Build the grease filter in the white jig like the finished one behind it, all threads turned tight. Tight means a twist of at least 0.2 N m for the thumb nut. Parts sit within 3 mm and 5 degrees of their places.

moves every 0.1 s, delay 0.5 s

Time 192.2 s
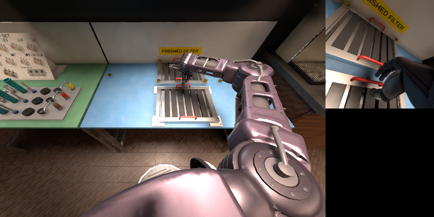C556 R534621386499599486543513590026t513520604i520559605m505558605r492534555l482533550e570560322 E480556

B496488500
B495482500
B493476500
B492470500
R499499499 B490465500
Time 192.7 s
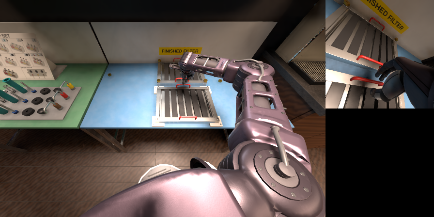C556 R534621386499599486543513590026t513520604i520558606m505558605r492534555l482533550e570559322 E480556

B488460500
B487456500
B486451500
B485447500
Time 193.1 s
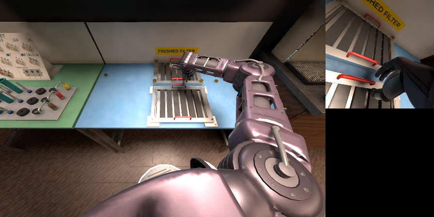C556 R534621386499599486543513590026t513520604i520558606m505558605r492534555l482533550e569559321 E480556

B484444500
B483442500
B482440500
B482438500
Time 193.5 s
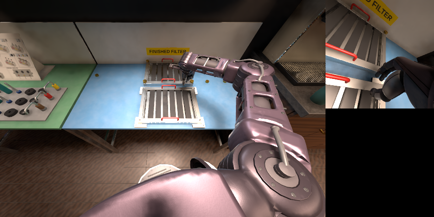C556 R534621386499599486543513590026t513520604i520558606m505558605r492534555l482533550e568560321 E480556

B482437500
B482436500
B482436500
B482437500
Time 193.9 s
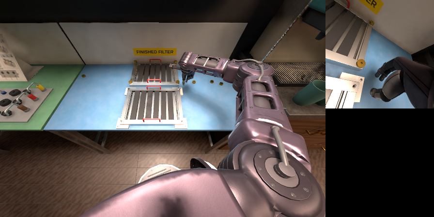C556 R534621386499599486543513590026t513520604i520558606m505558605r492534555l482533550e567559321 E480556

B482438501
B482441501
B483443500
B484446500
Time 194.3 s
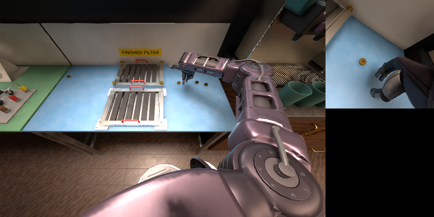C556 R534621386499599486543513590026t513520604i520558606m505558605r492534555l482533550e566559321 E480556

B486449500
B487454500
B488458500
B489463500
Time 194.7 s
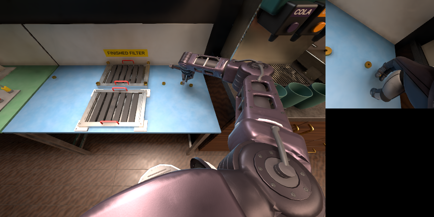C556 R534621386499599486543513590026t513520604i520558606m505558605r492534555l482533550e566559321 E480556

B490468500
B492473500
B494479500
B496485500
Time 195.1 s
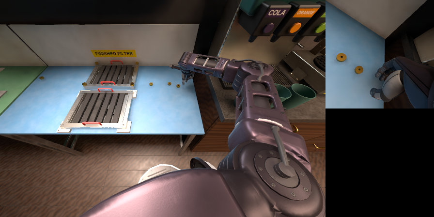C556 R533621386499599486543513590026t513520604i520558606m505558605r492534555l482533550e567559321 E480556

B498492500
hold
hold
hold
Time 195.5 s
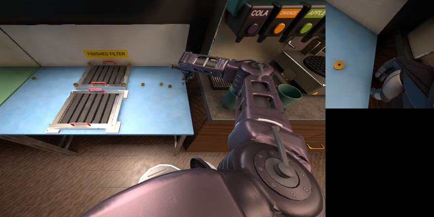C556 R533621386499599486543513590026t513520604i520558606m505558605r492534555l482533550e568559322 E480556

hold
hold
hold
hold
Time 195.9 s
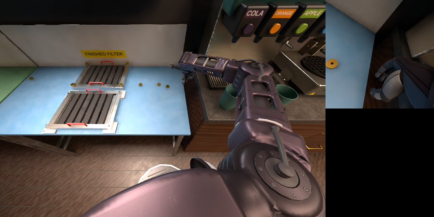C556 R533621386499599486543513590026t513520604i520558606m505558605r492534555l482533550e570559322 E480556

R488504503502495500500t500497500i500503500m500503500
R477509508504489500500t500494500i500506500m500506500
R466514512505484500500i500505500
R461517514506481501500
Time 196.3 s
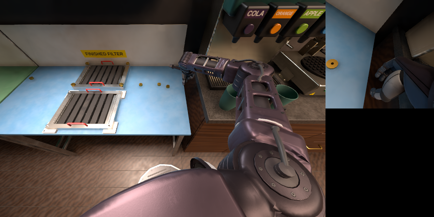C556 R534621386499599486543513590026t513520604i520558606m505558605r492534555l482533550e570559322 E480556

R460518514506480501500
R462516513506481501500
R469513511506485501500
R478509508505489501500
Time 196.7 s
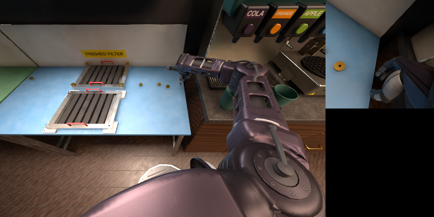C556 R528624388500599489534510594033t513517604i520562606m505562605r492534555l482533550e567561323 E480556

R487505504
R495501501501498500500
R499499499
hold
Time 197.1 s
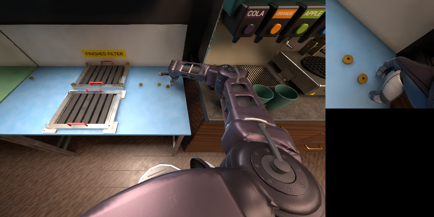C556 R513631394501600497508503600037t513515604i520564606m505564605r492534555l482533550e558566325 E480556

hold
R500507498
R500515498501499501500
R500518498
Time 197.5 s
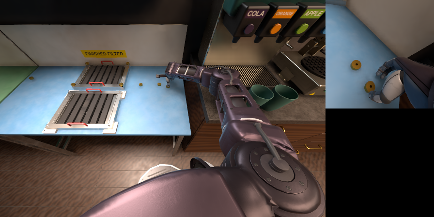C556 R508633396500600500500500600037t513515604i520564606m505564605r492534555l482533550e553568326 E480556

R500516499e495505500
R499510498e495502501
Re499500500
R500499499
hold
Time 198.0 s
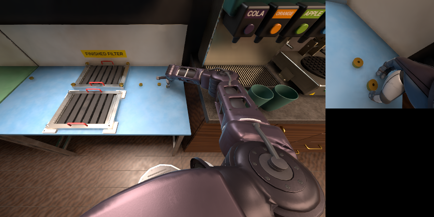C556 R508637396500600500499500600037t513515604i520564606m505564605r492534555l482533550e553570326 E480556

hold
hold
Rt500505500i500494500m500495500
hold
